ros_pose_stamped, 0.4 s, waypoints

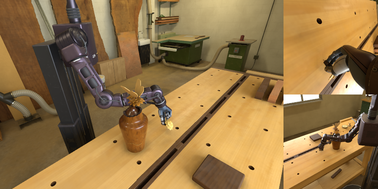R 513 -199 51, 5 -50 -87, 52 75 -40, 12, tips 13 26 104, 20 50 105, 5 52 106, -8 34 48, -18 34 44. Camera 413 -886 607, -3 88 -47, 100 1 -4
pose: {position: {x: 0.5131, y: -0.1993, z: 0.0506}, orientation: {x: 0.253, y: 0.932, z: -0.242, w: 0.092}}
gripper: {position: 0.0118}
thumb: {thumb_x: 0.0126, thumb_y: 0.0263, thumb_z: 0.1045}
index: {index_x: 0.0196, index_y: 0.0498, index_z: 0.1055}
middle: {middle_x: 0.0047, middle_y: 0.0516, middle_z: 0.1055}
ring: {ring_x: -0.0078, ring_y: 0.0341, ring_z: 0.0479}
little: {little_x: -0.0179, little_y: 0.0340, little_z: 0.0437}

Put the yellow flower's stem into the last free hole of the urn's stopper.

pose: {position: {x: 0.5125, y: -0.1567, z: 0.0555}, orientation: {x: 0.289, y: 0.924, z: -0.229, w: 0.100}}
gripper: {position: 0.0000}
thumb: {thumb_x: 0.0144, thumb_y: 0.0441, thumb_z: 0.0981}
index: {index_x: 0.0181, index_y: 0.0409, index_z: 0.1023}
middle: {middle_x: 0.0044, middle_y: 0.0426, middle_z: 0.1020}
ring: {ring_x: -0.0083, ring_y: 0.0347, ring_z: 0.0472}
little: {little_x: -0.0180, little_y: 0.0351, little_z: 0.0427}
